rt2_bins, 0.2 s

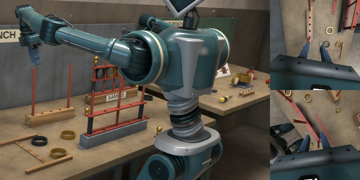R 360 -88 322, 10 25 -96, 93 -36 0, 34. L 601 253 313, -7 -24 -97, -98 19 2, 36. Base. Camera -728 1133 700, 62 -73 -29, -73 -67 12

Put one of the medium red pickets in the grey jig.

0 141 96 115 128 128 118 175 142 119 127 132 125 118 171 128 128 128
